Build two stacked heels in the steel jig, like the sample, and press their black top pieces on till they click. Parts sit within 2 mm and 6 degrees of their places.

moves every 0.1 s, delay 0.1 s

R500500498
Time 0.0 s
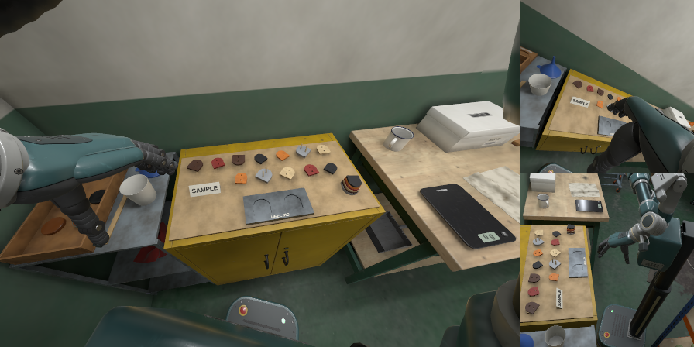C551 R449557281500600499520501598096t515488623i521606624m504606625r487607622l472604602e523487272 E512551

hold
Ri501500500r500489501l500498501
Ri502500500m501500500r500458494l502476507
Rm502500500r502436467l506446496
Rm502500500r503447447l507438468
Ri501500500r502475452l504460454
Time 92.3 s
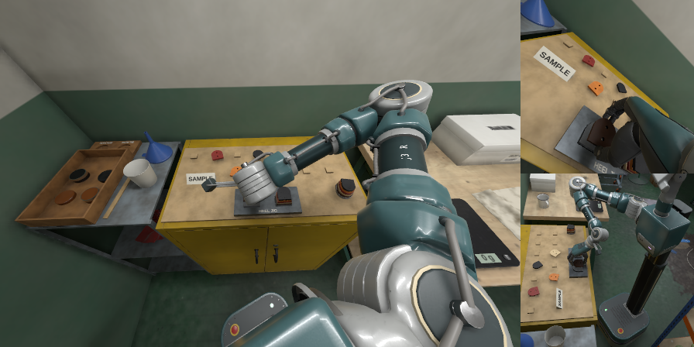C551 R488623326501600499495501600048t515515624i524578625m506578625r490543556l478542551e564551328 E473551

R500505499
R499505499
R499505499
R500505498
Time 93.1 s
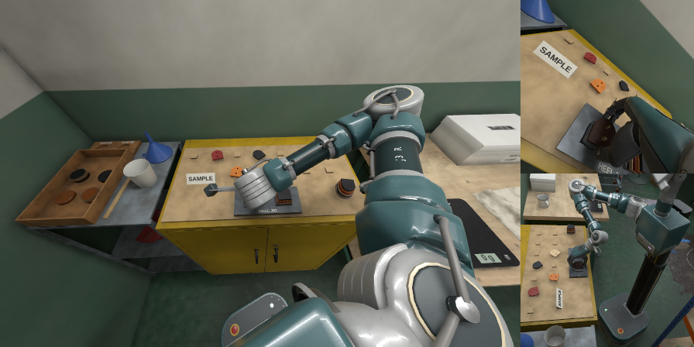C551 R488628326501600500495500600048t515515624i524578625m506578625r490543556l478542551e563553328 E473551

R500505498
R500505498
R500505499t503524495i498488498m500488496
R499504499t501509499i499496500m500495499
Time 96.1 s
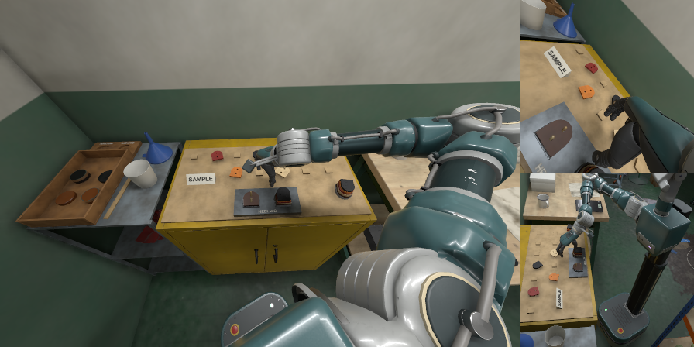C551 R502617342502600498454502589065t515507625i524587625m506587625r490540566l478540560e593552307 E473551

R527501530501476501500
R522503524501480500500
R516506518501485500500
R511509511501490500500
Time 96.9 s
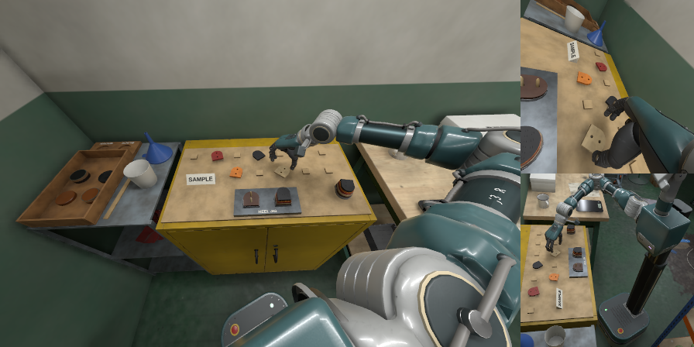C551 R517622359500600499420500560066t515507625i524587625m506587625r490540566l478540560e601555298 E473551

hold
hold
R499505499t500501500i500499500m500499500
R499512499t501505500i500498500m500497500
R500519499t500502500m500498500
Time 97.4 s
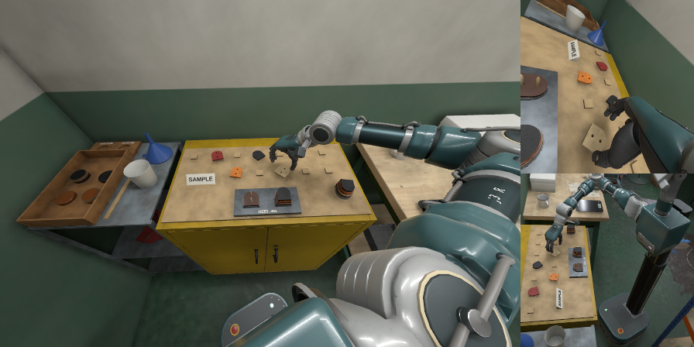C551 R517623359500600499420501560065t515507625i524587625m506587625r490540566l478540560e601555298 E473551

R500521499t500505500i500497500m500497500l501500499
R500520499t501512499i499493500m500494499r500500497l501500498
R499517498t500499500i500499500m500499500r500500501l500499500
R499512498m500501500r500500501
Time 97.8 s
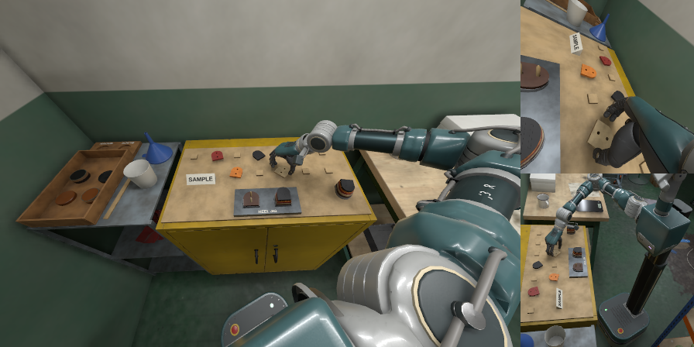C551 R517633359500600499420501560051t515516624i523582625m506582625r490540565l479540558e599556300 E473551

R499507498t499500500i500498500m500498500
R499503499t500499500i500490500m500491500
R500502499i500488500m500488500
Rt500503500i500499500m500499500
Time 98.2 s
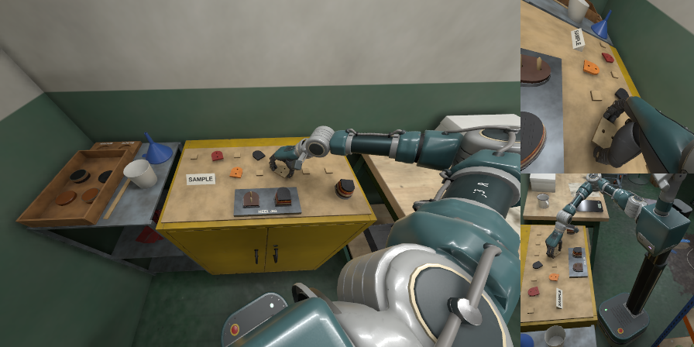C551 R517636359500600499420501560052t515513624i523580626m506580625r490540566l478539559e598556301 E473551

Rt501518498i500500499m500499499r500500498l501501499
Rt502530495i499496499m500496498r500500497l501501497
R499500498t502531493i499488498m500489497
R499498498t502526494i499485498m500486497r500500497
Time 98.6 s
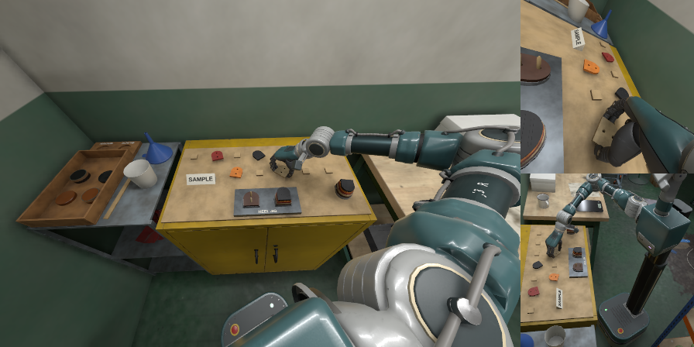C551 R517636359500600499420501560047t515517624i524579625m506579625r490540565l479539558e598556301 E473551

R499493498t502527493i499482497m499483496r500500497l501500498
R499486498l501501498
R499479498i498484497r500500497l501501498
R498475497500499500500t502529493m500485496r500500497l500500498
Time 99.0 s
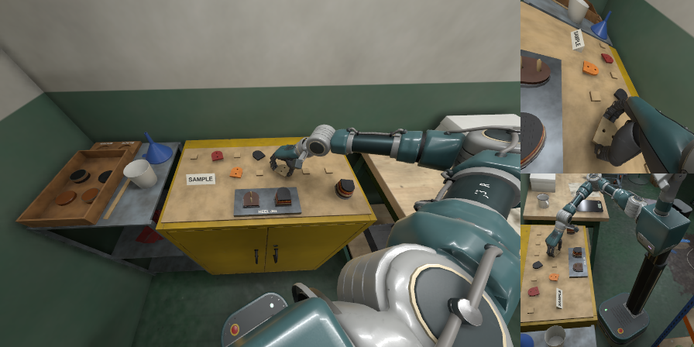C551 R517632359500600499420501560046t515517624i524577625m506578625r490540561l479540555e599556299 E473551

R494470493500496500500
R489469487500493500500r500501497l500500498
R482473478500488500500
R476482470500484500500
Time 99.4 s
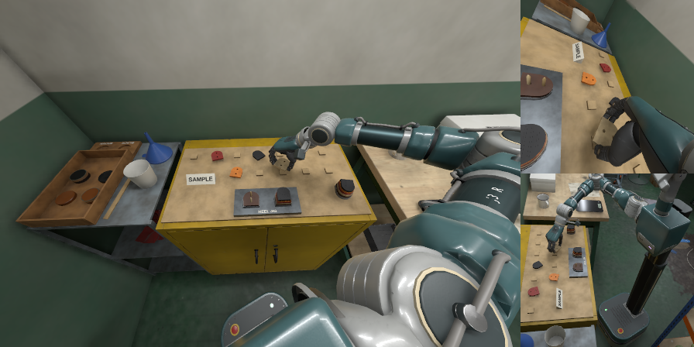C551 R515622357500600499417500556046t515517625i523577625m506578625r490540559l479540553e601556298 E473551

R471490464500480500500r500501499l500501499
R468496461500478500500
R466500459500477499500
R466500459500478500500r499501499l500501499
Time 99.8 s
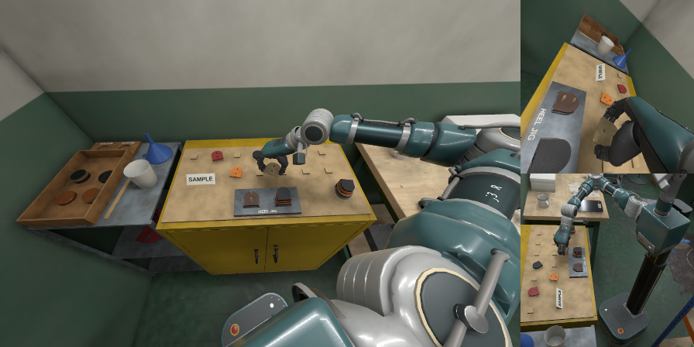C551 R502617341500600500404500528046t515517625i523577625m506578625r490542557l478541552e597555303 E473551

R470501463500480500500
R475502468500483500500
R481505476499487500500e486490513
R486507482499491500500
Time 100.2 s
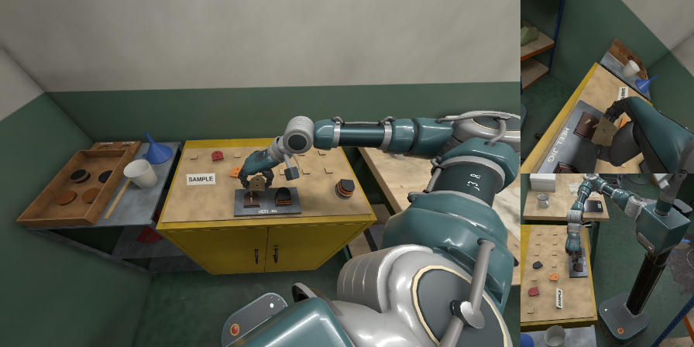C551 R491618327501600500400501501046t515517625i523577625m507578625r490542556l478542551e591553310 E473551

R492509490500494500500
R495510493
R498506497500499501500
hold
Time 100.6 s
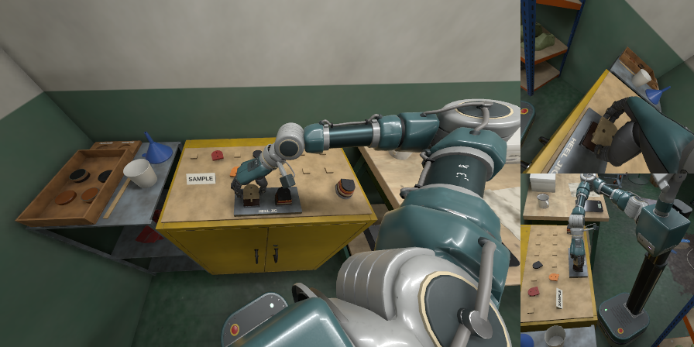C551 R488621324501600499400501493046t515517625i523577625m507578625r490542556l478542551e589551312 E473551

R500500498
hold
hold
R499501499
R499503499
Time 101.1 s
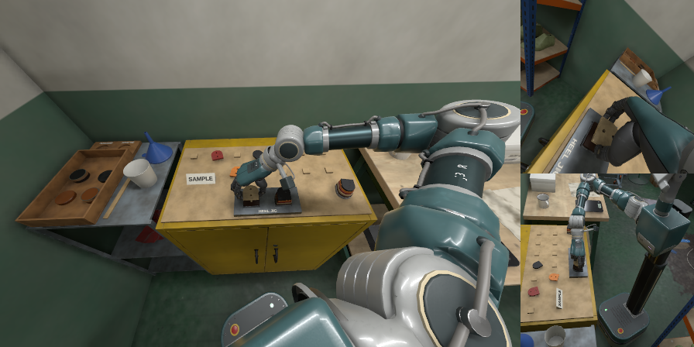C551 R488621324500600499400500493046t515517625i523577625m507578625r490542556l478542551e589552312 E473551

R499505499500501499500
R500505499
R500505498
R500505498
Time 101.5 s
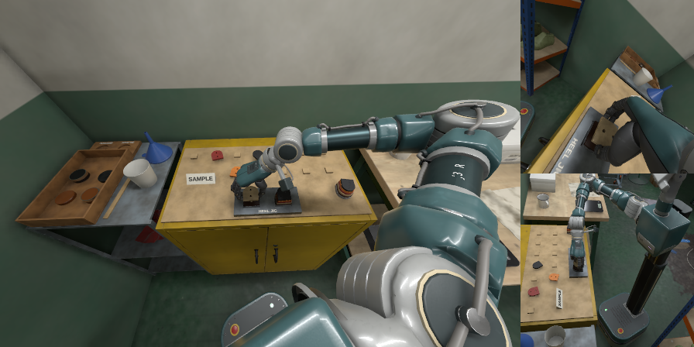C551 R488623324501600499400501494046t515517625i523577625m507578625r490542556l478542551e588552312 E473551

R499505498
R499505499
R499505498
R499505498
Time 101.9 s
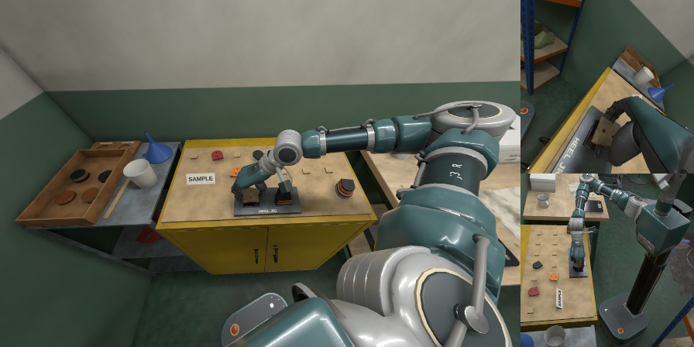C551 R488625324501600499400501494046t515517625i523577625m507578625r490542556l478542551e588553313 E473551

R500505498
R500505499
R500505499
R499505499t502522495i499489498m499489497r500501500
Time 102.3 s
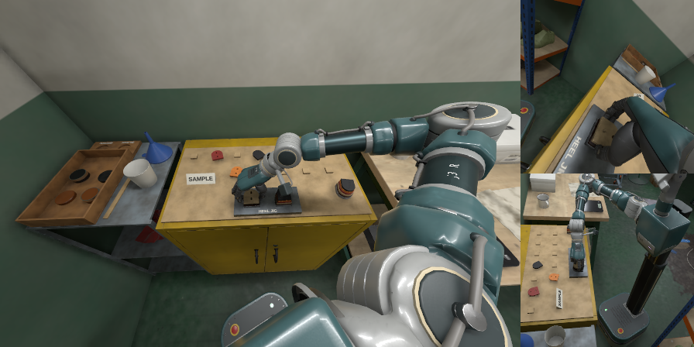C551 R488628324501600499400501494046t515517625i523577625m507578625r490542556l478542551e587553313 E473551

R499504499t501508499i500496500m500496499r500501500
Rt500499500i500501500m500501500r500499500
R500501498t500499500r500499500
Rt500499500i500502500m500502500
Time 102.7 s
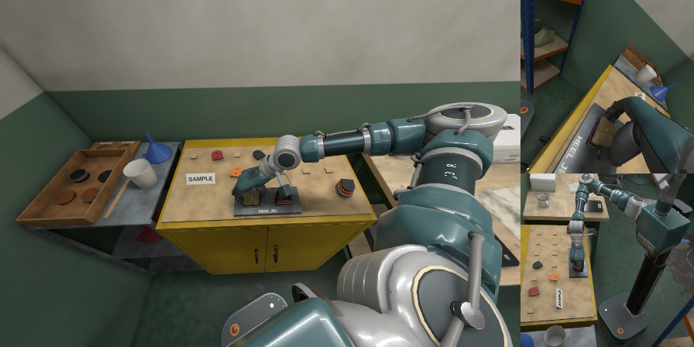C551 R488629324501600499400501494049t515515625i523578625m506579625r490542556l478542551e587554314 E473551

Rt500498500i500502500m500502500
Rt500494500i500506500m500506500r500500501l500499501
Rt500493500i500506500m500506500r500498503
Rt500496500i500504500m500504500r500499506l501498505
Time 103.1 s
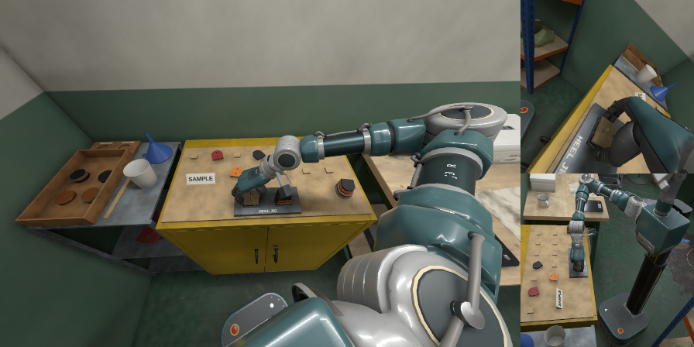C551 R488630324501600499400501494057t515511625i523583625m506583625r490542557l478541551e587554313 E473551

R499498499i501500500m500499500l501499503
R499492499t500501500i500499500m500498500r500500503l501499506
R499485499r500500502l500499504
R499478499t500501500r500500502l500499504
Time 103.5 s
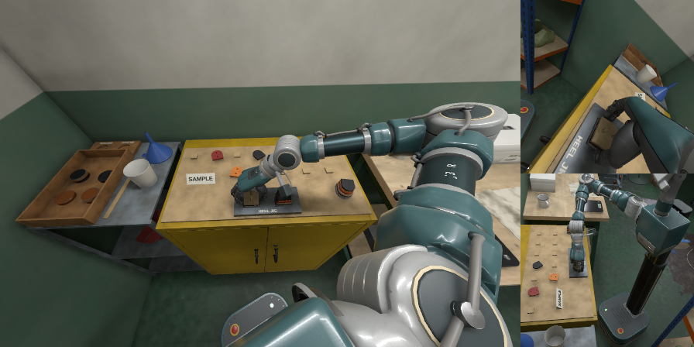C551 R488628324501600499400501494060t515509625i524584625m506584625r490540562l479540556e588553313 E473551

R498475500t500497500i500503500m500504500r500500502l500500502
R494478505500504500500r500500502
R490484512501509500500r500500502
R483490523501516500500e489490510
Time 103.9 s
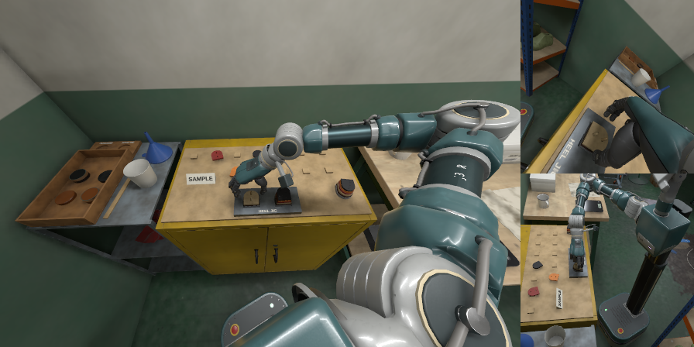C551 R487619326501600499400501498065t515507625i524587625m506587625r490540565l478539559e587551313 E473551

R477493532500521500500
R472497539500525500500
R470499542500528500500
R469499543501529500500
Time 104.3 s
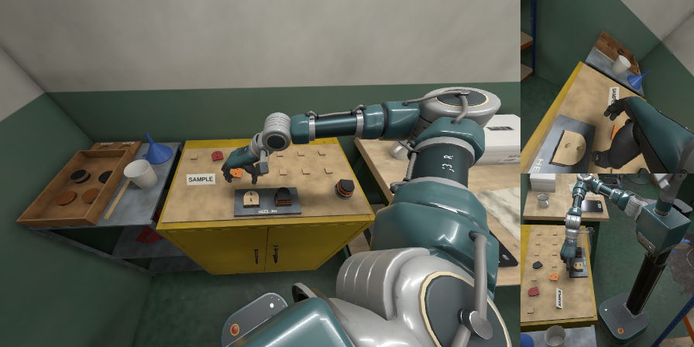C551 R477617340501600499404501528066t515506625i524587625m506588625r490540566l478539559e576548321 E473551

R469499543501529500500e461496521
R469499544501529501500e460497519
R470499544501529500500e456499518
R470499544501529500500e453500516
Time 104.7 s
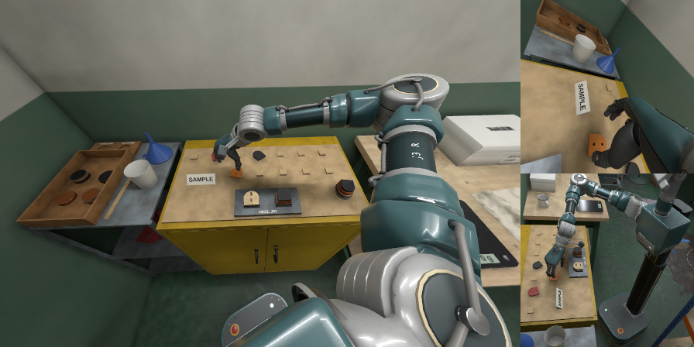C551 R465617359501600498424501565066t515506625i524587625m506588625r490540566l478539559e560547329 E473551

R470499543501529500500e450502514
R473501538501526500500e455503510
R478503531501522500500e460505507
R484506523501516500500e468505504
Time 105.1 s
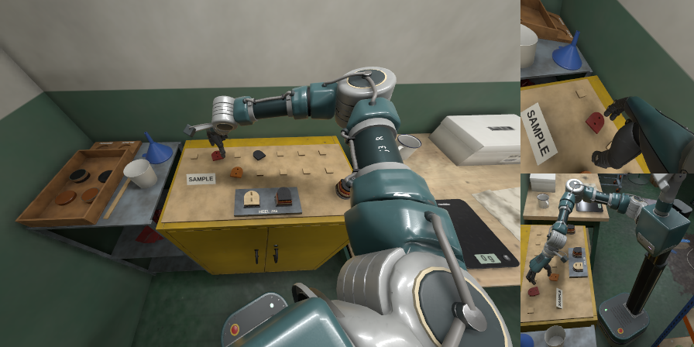C551 R453617376500600498454502589066t515506625i524587625m506588625r490540566l478539559e541547333 E473551

R489509516501511499500
R494512509501507499500
R496512504501504500500
R498508501
